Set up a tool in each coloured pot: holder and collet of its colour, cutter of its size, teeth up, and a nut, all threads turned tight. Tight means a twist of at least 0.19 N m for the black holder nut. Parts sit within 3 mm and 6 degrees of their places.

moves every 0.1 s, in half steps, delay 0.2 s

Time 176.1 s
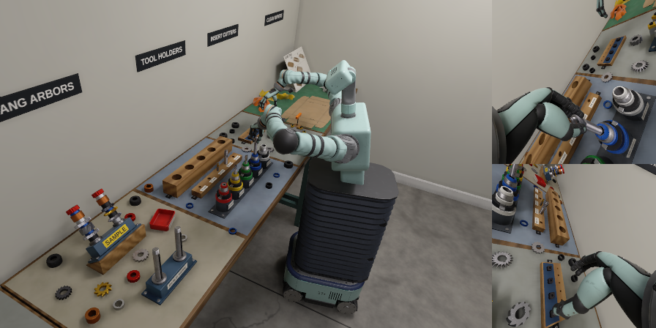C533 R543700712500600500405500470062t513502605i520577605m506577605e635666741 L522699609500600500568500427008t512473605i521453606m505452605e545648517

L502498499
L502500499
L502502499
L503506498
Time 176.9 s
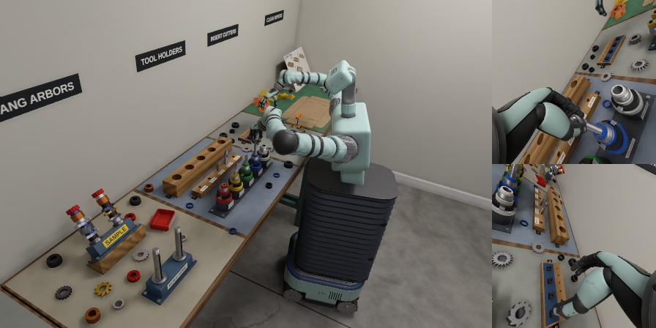C533 R543700712500600500405500470062t513502605i520577605m506577605e635666741 L522701609500600500568500427008t513473605i521453606m506451605e544649517

L502506496
L501508497
L501508497
L501508497
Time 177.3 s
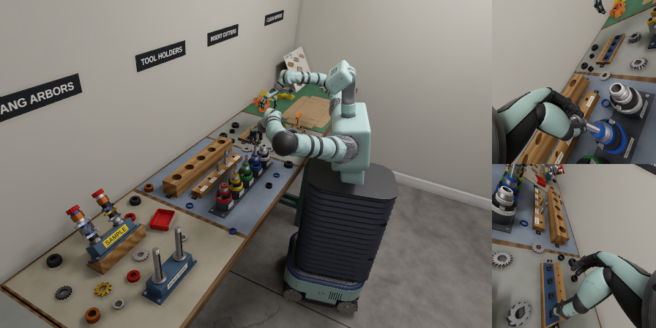C533 R543700712500600500405500470062t513502605i520577605m506577605e635666741 L523704609500600500568500427008t513473605i521453606m506451605e544650517

L503508498
L503508498
L501506497
L501506497
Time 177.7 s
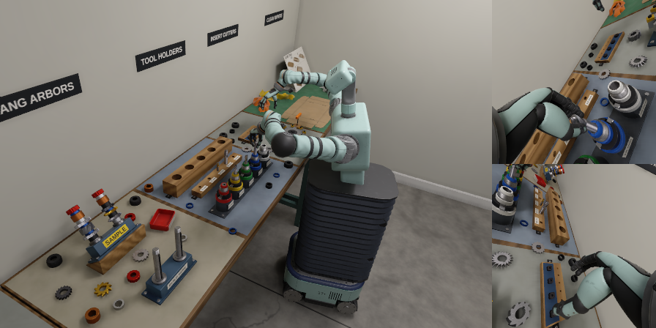C533 R543700712500600500405500470062t513502605i520577605m506577605e635666741 L523706609500600500568500427008t513473605i521453606m506451605e543652517

L502508496
L503508498
L502504499
hold
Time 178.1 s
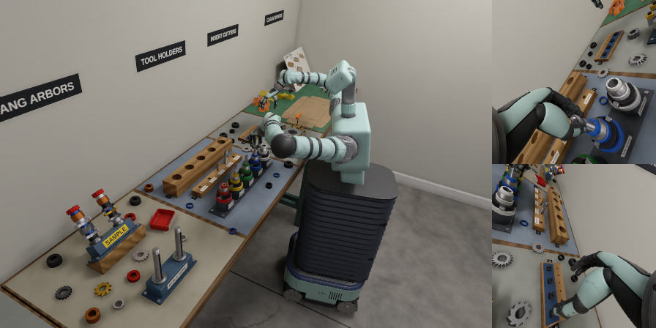C533 R543700712500600500405500470062t513502605i520577605m506577605e635666741 L522709608500600500568500427008t513473605i521453606m506451605e543653517

hold
hold
L501492497t502494498i499504499m500503499
L501486497t500499500i500501500m500501500
L503476498t500501500i500499500m500499500
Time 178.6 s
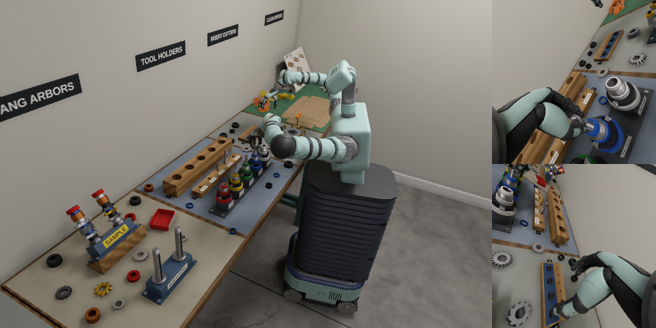C533 R543700712500600500405500470062t513502605i520577605m506577605e635666741 L522709608500600500568500427009t513473605i521453606m506451605e543653517

L502464499t500501500i500498500m500498500
L496454498t500502500m500497500
L486452497t500502500i500497500m500497500
L464476494t500507500i499490500m500492500
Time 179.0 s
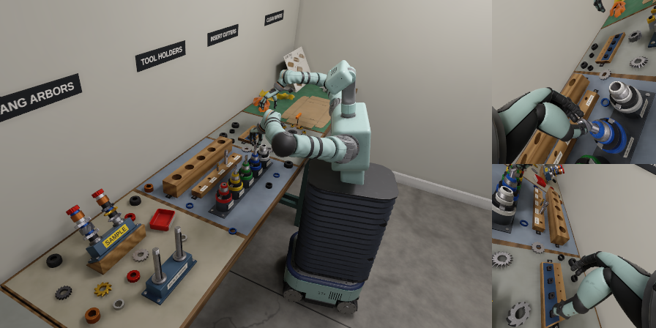C533 R543700712500600500405500470062t513502605i520577605m506577605e635666741 L522702608500600500568500427013t513475605i521451606m506449606e544650517

L438504491t500505499i499491499
L423528489
L415542489
L413546488t500500501
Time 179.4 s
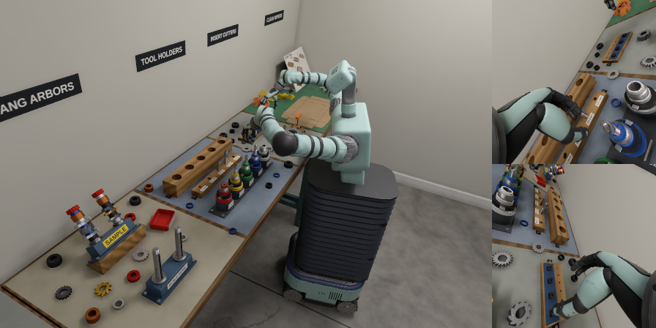C533 R543700712500600500405500470062t513502605i520577605m506577605e635666741 L512700607500600500568500427025t513480604i520443606m506442606e544650517

L413548488
L414548487t500499500e478540530
L417550488e481538530
L428558490
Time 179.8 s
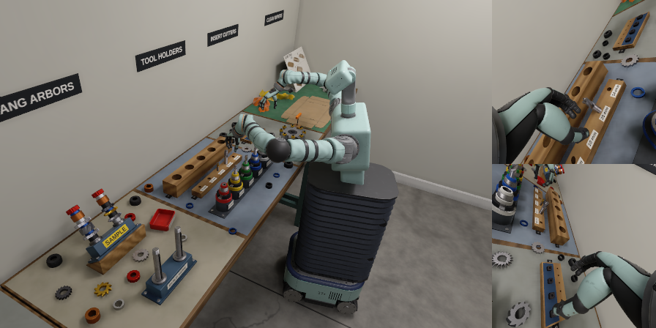C533 R543700712500600500405500470062t513502605i520577605m506577605e635666741 L490712605501600500568500426027t513480605i520441605m506441606e539661522

L444566492
L469566496
L492560498
L501548497
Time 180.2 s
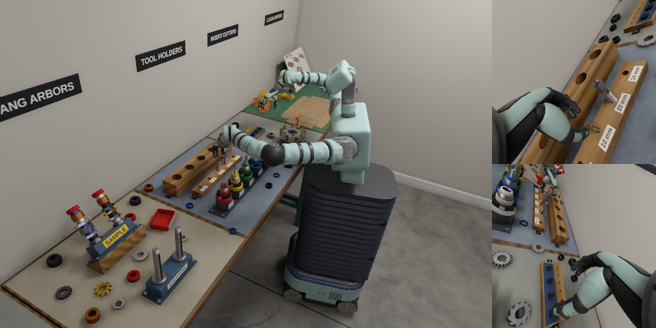C533 R543700712500600500405500470062t513502605i520577605m506577605e635666741 L477727604501600500568500426026t513480604i520441605m506441606e536671527

L503536498
L503518498
L502504499
hold
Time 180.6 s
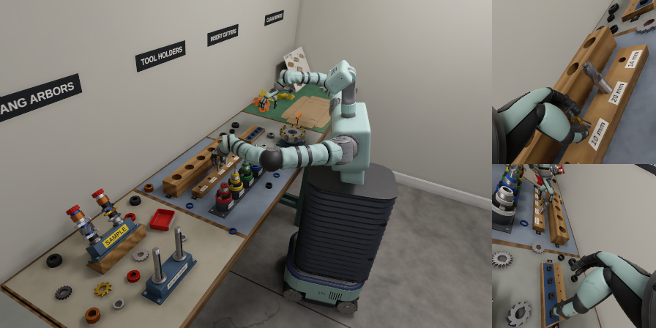C533 R543700712500600500405500470062t513502605i520577605m506577605e635666741 L477735604500600500568500427026t513480604i520441605m506441606e535675528

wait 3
Lt500498500i500503500m499504499
Lt500496500i500505500m499506499
hold
Lt500496500i500505500m500505500
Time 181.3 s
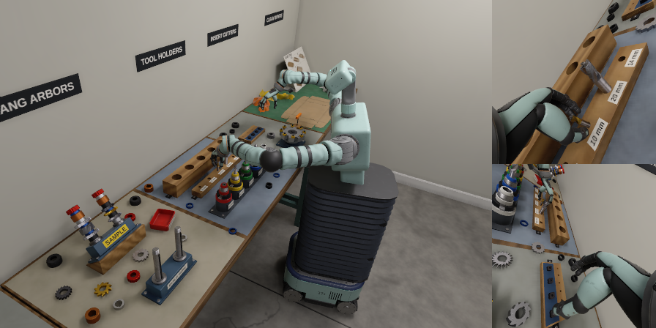C533 R543700712500600500405500470062t513502605i520577605m506577605e635666741 L477735604500600500568500427024t513479604i520442605m506443605e535676528

Lt500497500i500505500m500504500
Lt500497500i500505500m500504500
Lt500497500i500505500m500505500
Lt500496500i500505500m500504500
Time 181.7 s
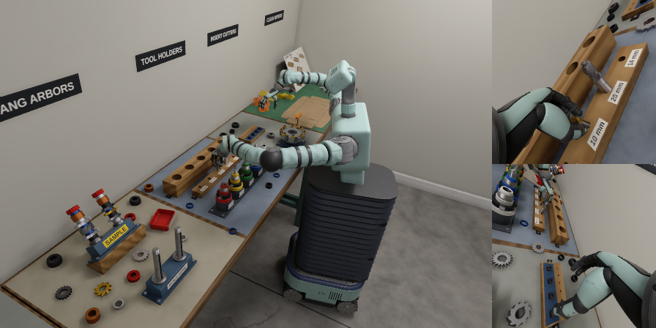C533 R543700712500600500405500470062t513502605i520577605m506577605e635666741 L477735604500600500568500427012t513474604i520449605m505450605e535676528

Li500505500m500504500
Lt500496500i500506500m500505500
Lt500498500
Lt500498499i499502499m500500499
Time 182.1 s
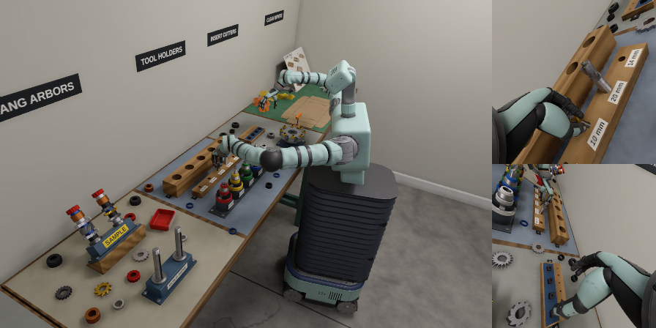C533 R543700712500600500405500470062t513502605i520577605m506577605e635666741 L477735604500600500568500427005t513471604i521454606m505454605e535676528

Lt500493498i498502498m500501498
Lt501489496i498504497m500503497
Lt501491497i499503498m500503498
Lt501494498m500503499
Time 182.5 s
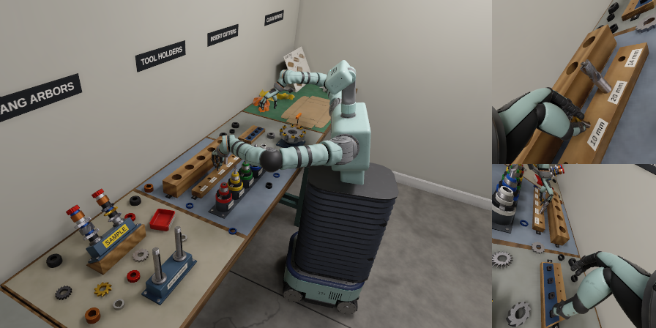C533 R543700712500600500405500470062t513502605i520577605m506577605e635666741 L477735604500600500568500427003t513470604i520455605m505455605e535676528

L503494498
L503482498
L501466497
L502444496t500494498i499504499
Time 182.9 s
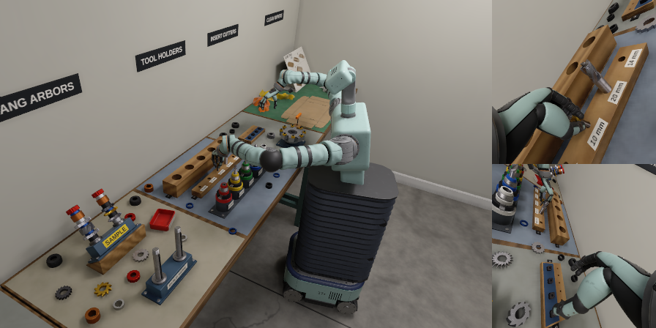C533 R543700712500600500405500470062t513502605i520577605m506577605e635666741 L477734604500600500568500427002t513470604i520455605m505454605e535675528

L506430487
L510428459t500493498m499504498
L515434429i499505498
L518444411t501492498m500505498e535468434
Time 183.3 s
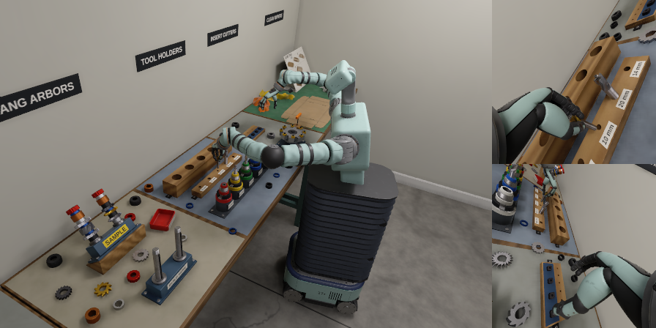C533 R543700712500600500405500470062t513502605i520577605m506577605e635666741 L478721600500600500568500427002t513469604i520455605m505455605e537668523

L519452401e539472434
L520458399t501491497e543478436
L520460399i499505499
L520458399
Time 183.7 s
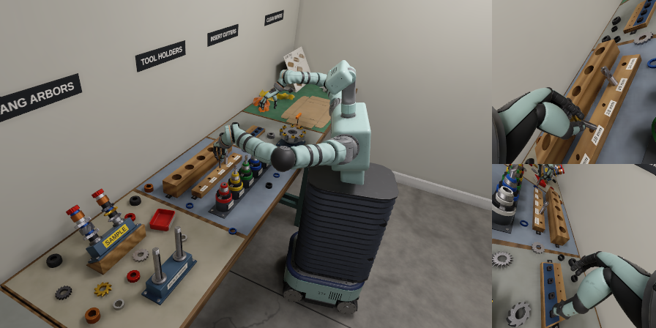C533 R543700712500600500405500470062t513502605i520577605m506577605e635666741 L481711582500600501568501427002t513469604i520456605m506455605e544663511

L521456400
L521458400
L519462401m499506497
L516474412
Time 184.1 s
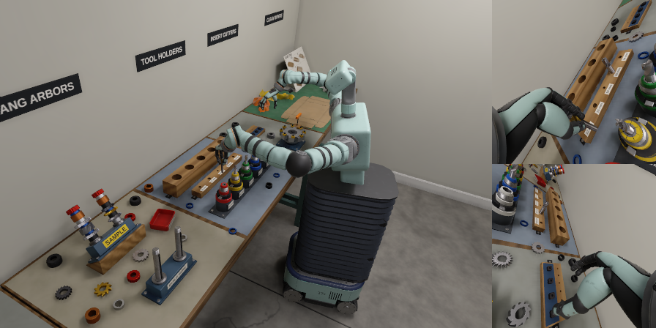C533 R543700712500600500405500470062t513502605i520577605m506577605e635666741 L486701558500600501568501427001t513469604i521456606m506455605e559658495

L514490428
L508506455
L504516479
L503510493
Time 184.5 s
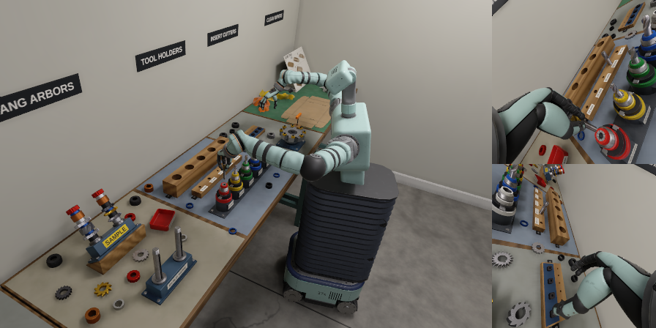C533 R543700712500600500405500470062t513502605i520577605m506577605e635666741 L488699542500600501568501427001t513469604i521456606m505455605e567657489

hold
L503498501
hold
hold
hold
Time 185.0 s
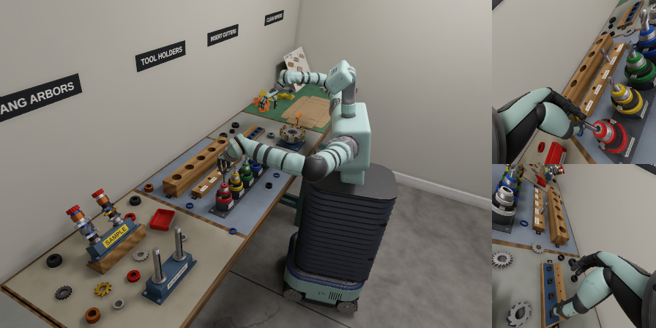C533 R543700712500600500405500470062t513502605i520577605m506577605e635666741 L488701542500600500568500427001t513469604i521456606m505455605e567657489

hold
hold
L503496501
L504496502
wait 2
L502496499
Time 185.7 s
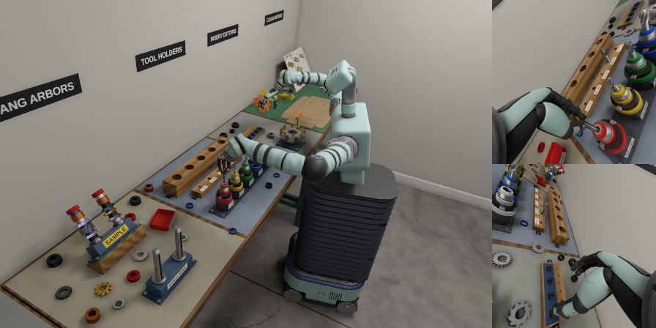C533 R543700712500600500405500470062t513502605i520577605m506577605e635666741 L488701542500600500568500427001t513469604i521456606m505455605e567657489

hold
L502500499502500503500
L502502499503500505500
L503504498506500506500
L504504500506500506500
L503504498506500506500
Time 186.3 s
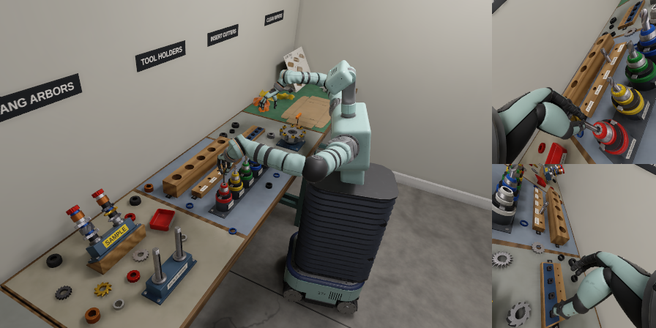C533 R543700712500600500405500470062t513502605i520577605m506577605e635666741 L488702542498600502568503427001t513469604i521456606m505455605e569657488

L503504498506500506500
hold
hold
hold
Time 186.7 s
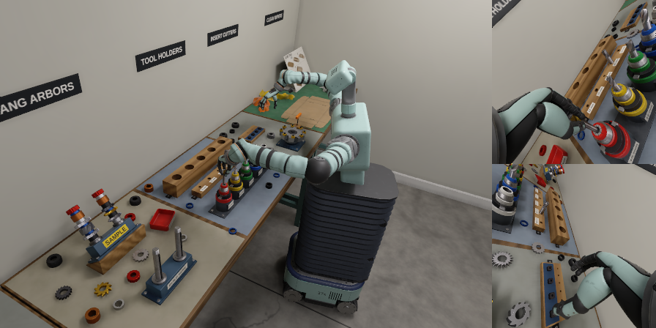C533 R543700712500600500405500470062t513502605i520577605m506577605e635666741 L488704542494600507568509427001t513469604i521456606m505455605e570658487

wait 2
L502498499
L502500499
L504504500
L504508500
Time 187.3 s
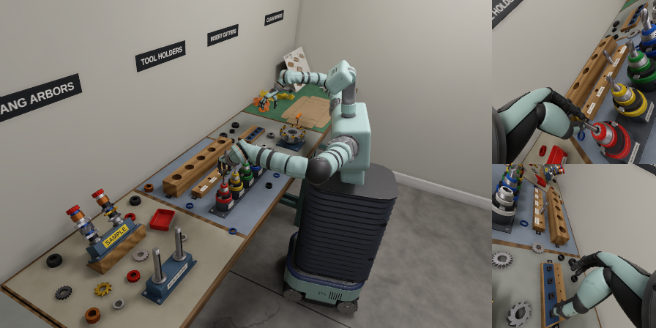C533 R543700712500600500405500470062t513502605i520577605m506577605e635666741 L488704542494600507568509427001t513469604i521456606m505455605e570658487

L502508499
L502508499
L503508501
L503508501
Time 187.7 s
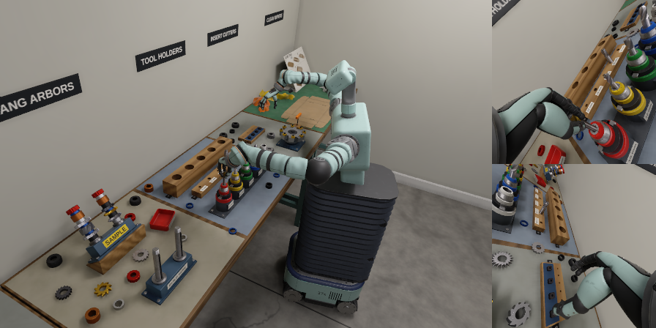C533 R543700712500600500405500470062t513502605i520577605m506577605e635666741 L489706542494600507568509427001t513469604i521456606m505455605e570658487

L502508499
L502508499
L503508501t501491497i498505497
L503508501
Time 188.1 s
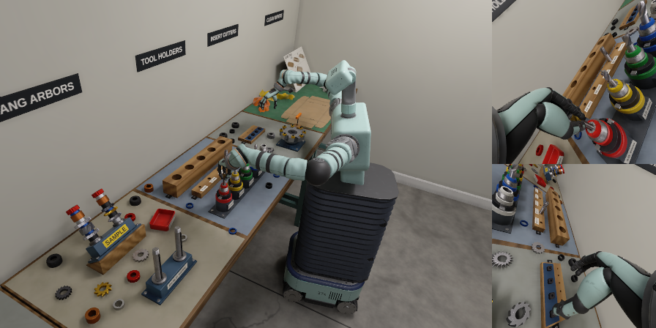C533 R543700712500600500405500470062t513502605i520577605m506577605e635666741 L489709542494600507568509427001t513469604i521456606m505455605e570659487

L502506499
L502506499
L503508501
L503508501
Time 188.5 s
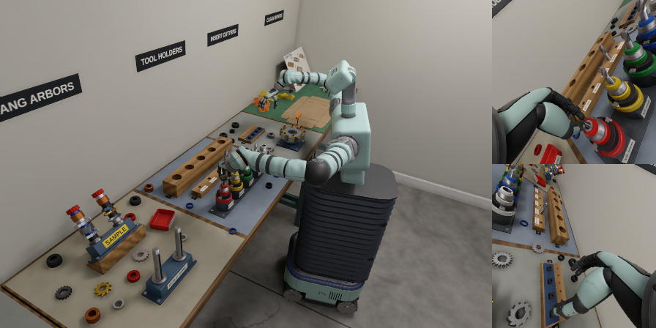C533 R543700712500600500405500470062t513502605i520577605m506577605e635666741 L488711542494600507568509427001t513469604i521456605m505455605e570659487

L502508499
L502508499
L503504501
L503500501
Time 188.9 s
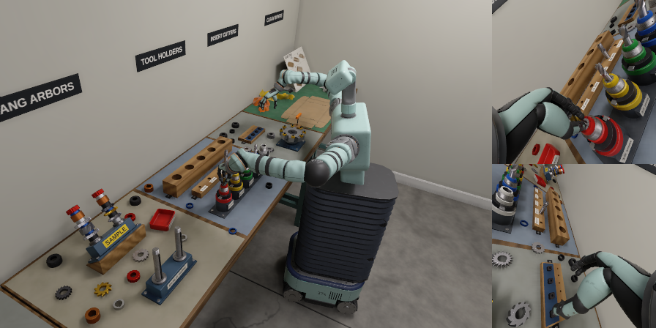C533 R543700712500600500405500470062t513502605i520577605m506577605e635666741 L488714542494600507568509427001t513469604i520456605m505455605e570660487

hold
hold
L502492499t501494498i499504499m500504498
L502484499t500498499i500501499m500501499
L503472501t500501500i500499500m500499500
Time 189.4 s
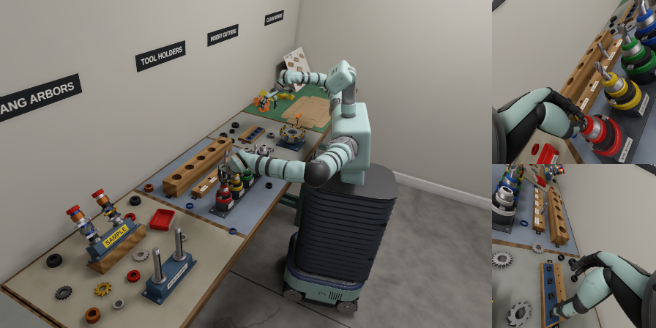C533 R543700712500600500405500470062t513502605i520577605m506577605e635666741 L489714542494600507568509427001t513469604i521456605m505455605e570660487

L502460503t500501500
L502450511t500502500i500498500m500498500
L501446525t500502500i500498500m500497500e490482511
L500464557499500498500t500506500i500492500m500492500e472492520
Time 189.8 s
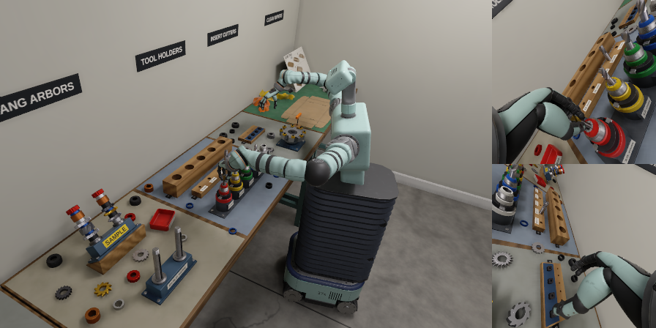C533 R543700712500600500405500470062t513502605i520577605m506577605e635666741 L488708542494600507568509427004t513471604i521454605m505454605e570659487

L499486585496500498500t500511500i500486500m500487500e452502532
L499502602t500512500i500486500m500487500
L500510606499500498500t500508500i499490500
L500512606499500498500
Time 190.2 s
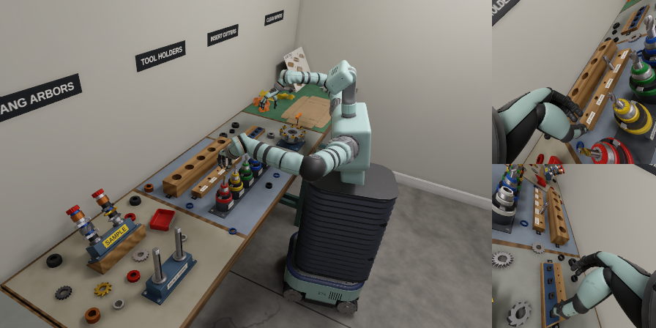C533 R543700712500600500405500470062t513502605i520577605m506577605e635666741 L488702556495600505568507427021t513478604i521445605m505444605e562658493

L499512604499500498500
L500512603499500498500
L501512605499500498500
L500512606497502499500
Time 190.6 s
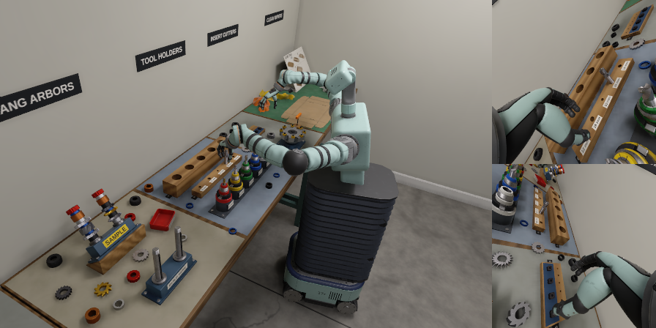C533 R543700712500600500405500470062t513502605i520577605m506577605e635666741 L487705577497600504568505427034t513484604i520438605m505438605e552659502

L499512604497502499500e452502586
L499512604499500498500
L501516600
L501528586499500498500
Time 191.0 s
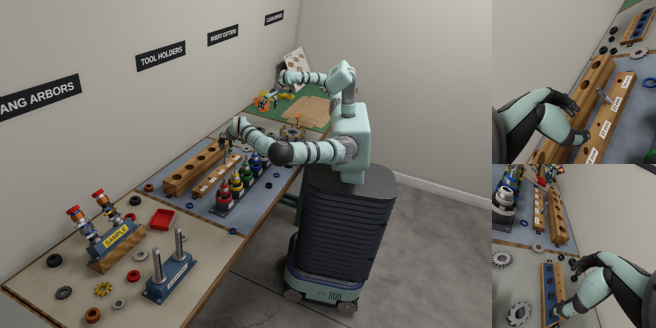C533 R543700712500600500405500470062t513502605i520577605m506577605e635666741 L487709601499600501567502426034t513484604i520438605m505438605e540660519

L499540567
L500552538
L502556511
L502550496
